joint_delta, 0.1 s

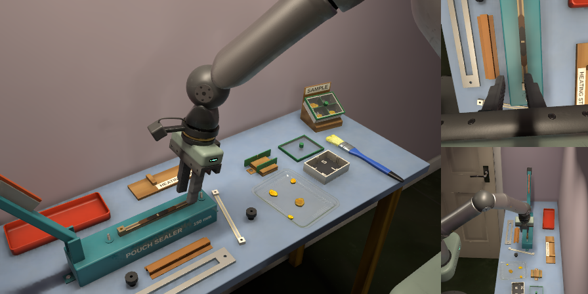R joints 1 47 37 99 -24 37 -46, 527 281 105, 0 23 -97, 100 -1 0, 28. Torso joints 472. Camera -42 614 685, 66 -48 -58, -58 -81 1

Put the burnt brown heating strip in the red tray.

R558519532497516485447500
